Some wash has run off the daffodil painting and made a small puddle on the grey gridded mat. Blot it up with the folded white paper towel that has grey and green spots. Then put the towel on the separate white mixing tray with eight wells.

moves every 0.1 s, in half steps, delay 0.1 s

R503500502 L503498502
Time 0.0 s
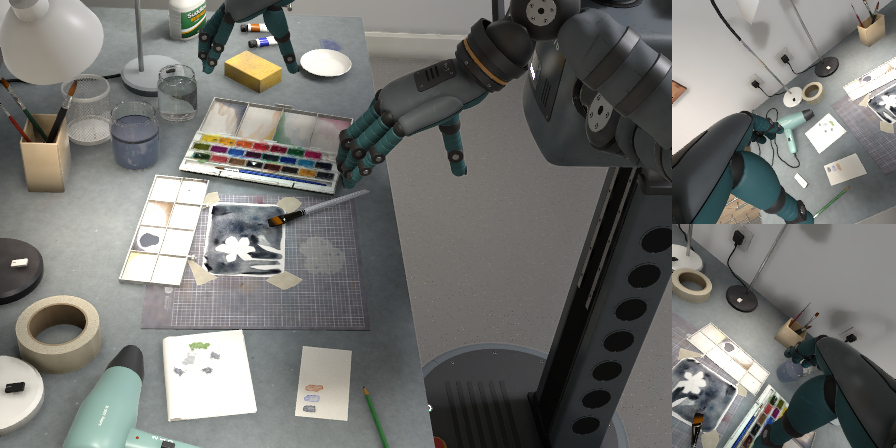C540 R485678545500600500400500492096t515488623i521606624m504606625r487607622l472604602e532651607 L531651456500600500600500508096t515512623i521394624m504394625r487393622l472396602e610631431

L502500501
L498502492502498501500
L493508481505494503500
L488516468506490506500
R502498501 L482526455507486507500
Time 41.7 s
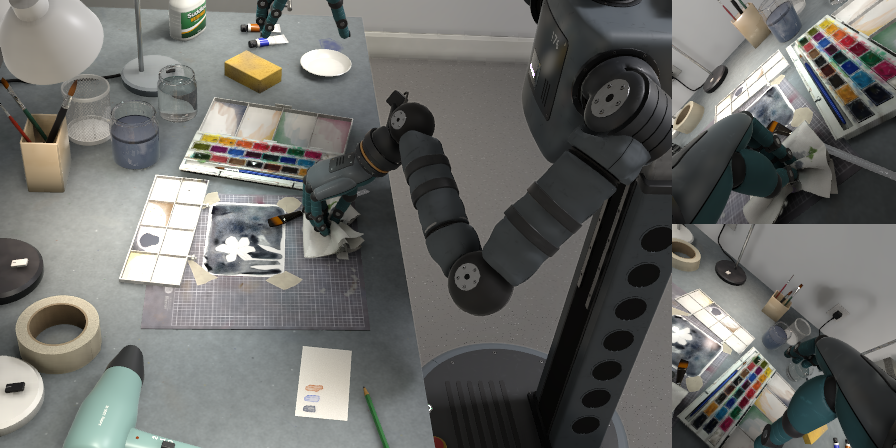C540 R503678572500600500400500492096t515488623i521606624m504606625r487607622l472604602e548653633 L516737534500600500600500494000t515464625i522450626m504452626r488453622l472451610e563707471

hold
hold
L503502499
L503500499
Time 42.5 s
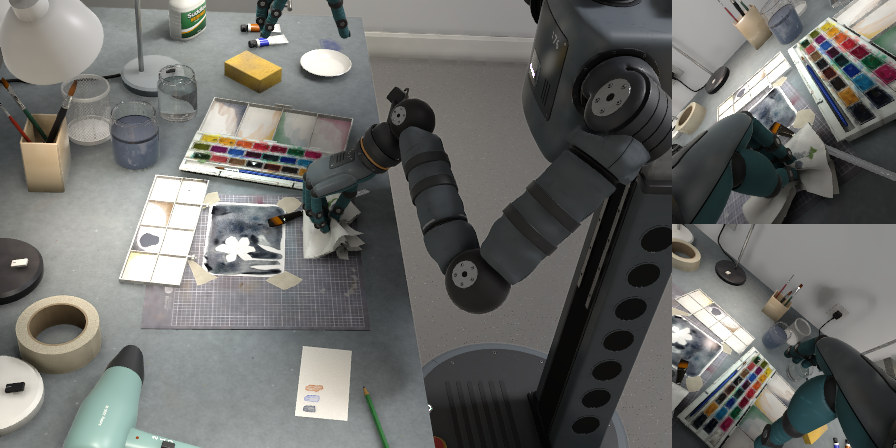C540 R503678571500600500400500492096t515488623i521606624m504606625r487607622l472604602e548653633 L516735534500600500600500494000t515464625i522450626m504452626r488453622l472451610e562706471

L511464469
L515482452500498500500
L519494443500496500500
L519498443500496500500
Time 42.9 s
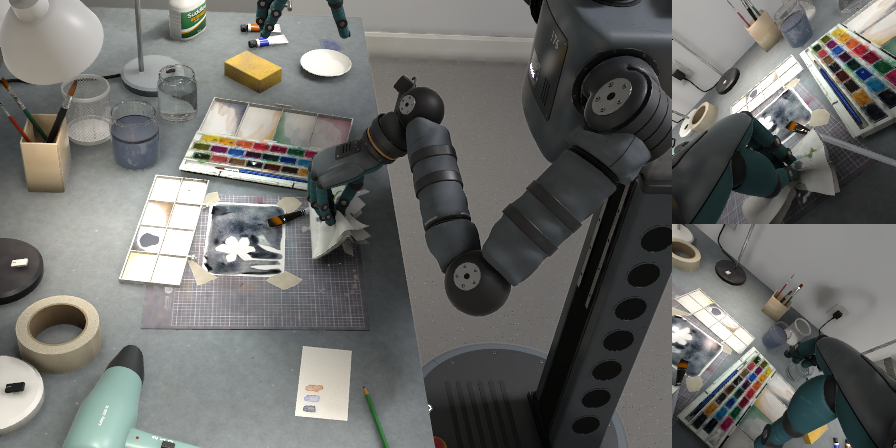C540 R503678572500600500400500492096t515488623i521606624m504606625r487607622l472604602e548653633 L518727527499600500600501495000t515464625i522450626m504452626r488453622l472451610e564703464

L519500443500496500500
L517500442500496500500
L517500444500496500500
L517500449500496500500
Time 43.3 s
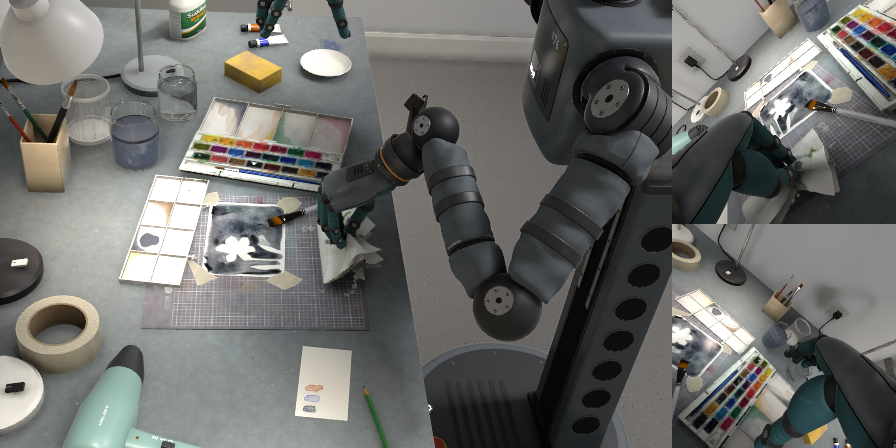C540 R503678571500600500400500492096t515488623i521606624m504606625r487607622l472604602e548653633 L521727515499600500600501498000t515464625i522450626m504452626r488453622l472451610e570702455

L513500458500496500500
L510500471
L506500487498498499500
hold
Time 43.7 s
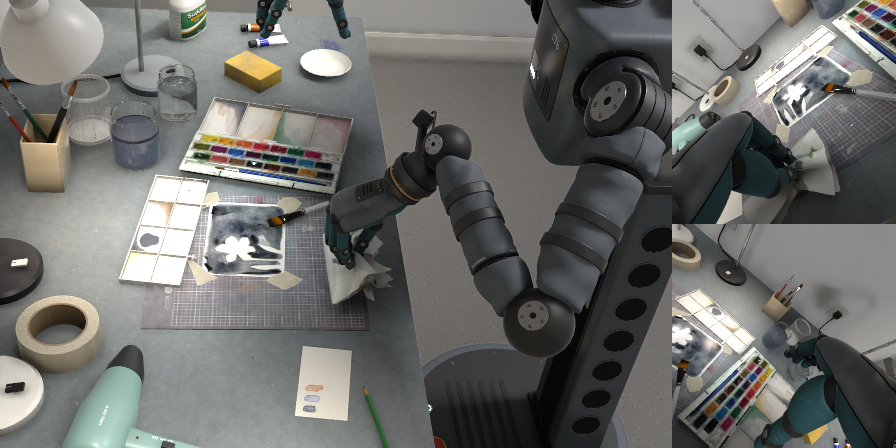C540 R503678571500600500400500492096t515488623i521606624m504606625r487607622l472604602e548653633 L524727506499600500600501500000t515464625i522450626m504452626r488453622l472451610e577698447

hold
hold
hold
L493506503501504503500
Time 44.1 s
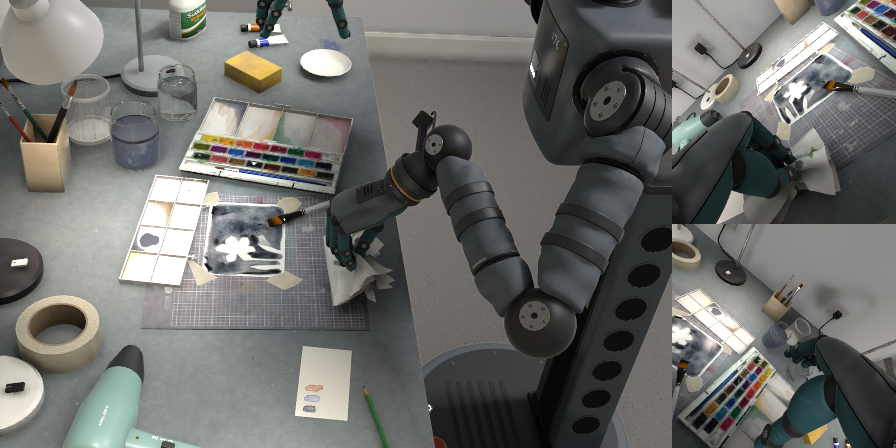C540 R503678571500600500400500492096t515488623i521606624m504606625r487607622l472604602e548653633 L524727506500600500600500501000t515464625i522450626m504452626r488453622l472451610e577698447

L487514506501508506500
L488522507500508507500
L492526504500508507500
L496522502
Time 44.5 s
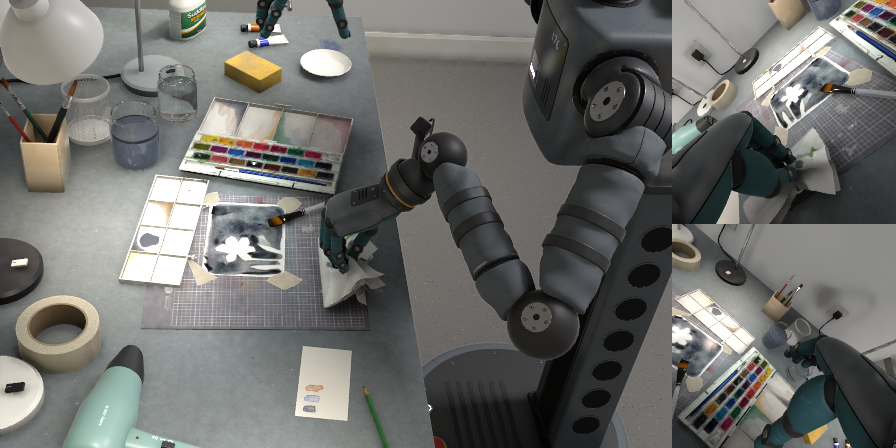C540 R503678571500600500400500492096t515488623i521606624m504606625r487607622l472604602e548653633 L522730507497600500600503496000t515464625i522450626m504452626r488453622l472451610e578699447

L498516499501502503500
L502510501
hold
L502500501
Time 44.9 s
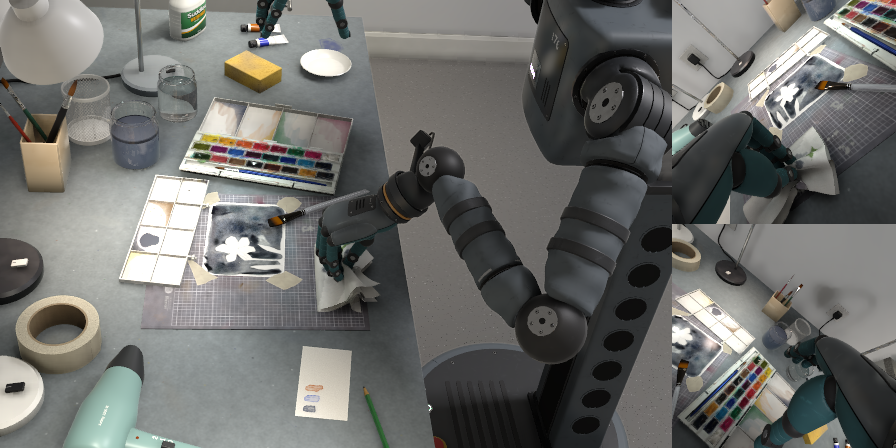C540 R503678571500600500400500492096t515488623i521606624m504606625r487607622l472604602e548653633 L521734507494600500600506494000t515463625i522450626m504452626r488453622l472451610e580700447

L500500500e495494497
L500502500
hold
L503502499
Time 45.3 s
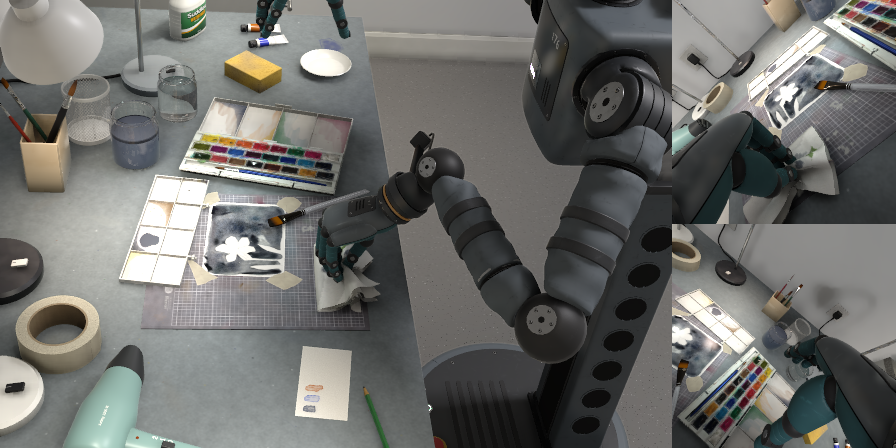C540 R503678571500600500400500492096t515488623i521606624m504606625r487607622l472604602e548653633 L521735507494600500600506494000t515463625i522450626m504452626r488453622l472451610e579699446

hold
hold
hold
L502502501
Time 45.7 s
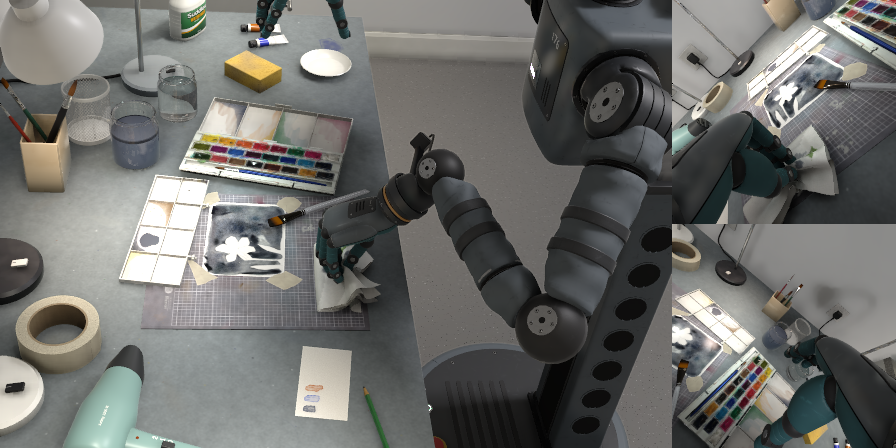C540 R503678571500600500400500492096t515488623i521606624m504606625r487607622l472604602e548653633 L521735507494600500600506494000t515463625i522450626m504452626r488453622l472451610e580699446

hold
L503502499
hold
hold
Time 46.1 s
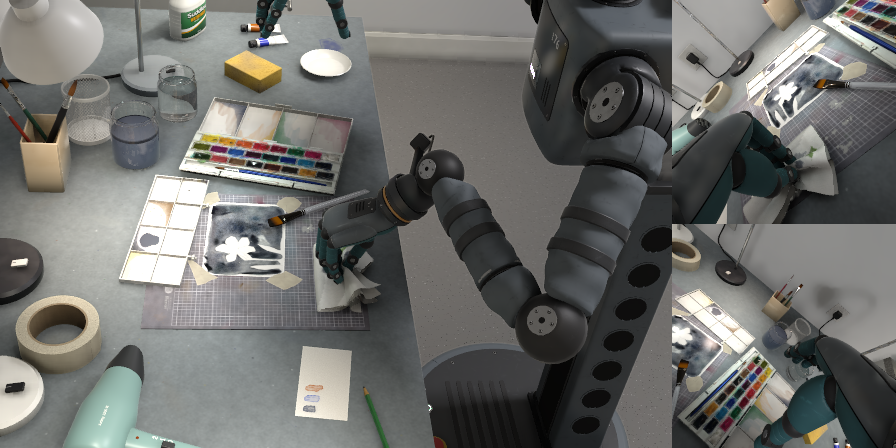C540 R503678571500600500400500492096t515488623i521606624m504606625r487607622l472604602e548653633 L521735507494600500600506494000t515463625i522450626m504452626r488453622l472451610e580699446

L500500500
hold
L502500501
hold
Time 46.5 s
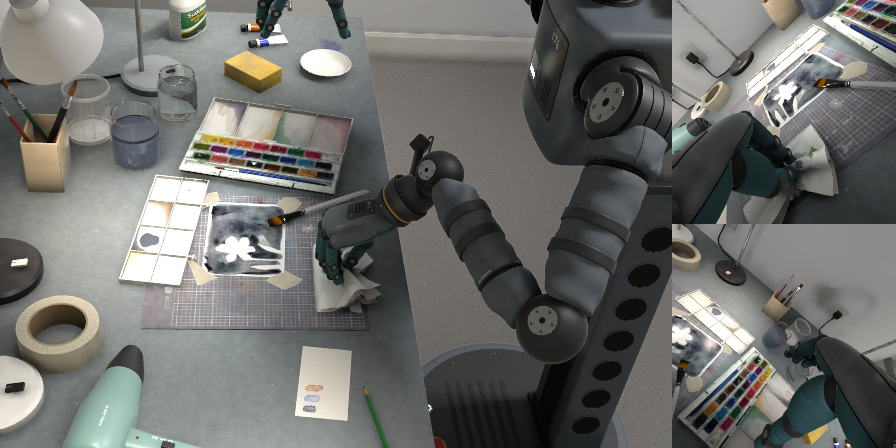C540 R503678571500600500400500492096t515488623i521606624m504606625r487607622l472604602e548653633 L521736507494600500600506494000t515463625i522450626m504452626r488453622l472451610e580699446

L503502499
hold
hold
hold
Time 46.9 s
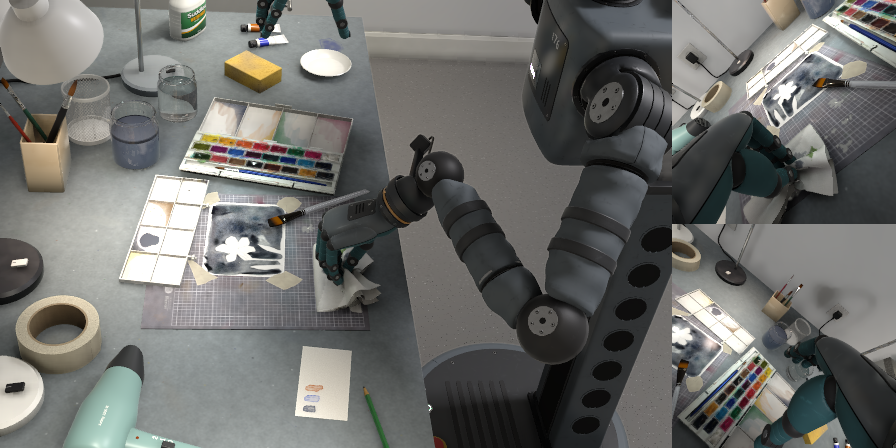C540 R503678571500600500400500492096t515488623i521606624m504606625r487607622l472604602e548653633 L521736507494600500600506494000t515463625i522450626m504452626r488453622l472451610e580699446

hold
hold
L502502501
hold
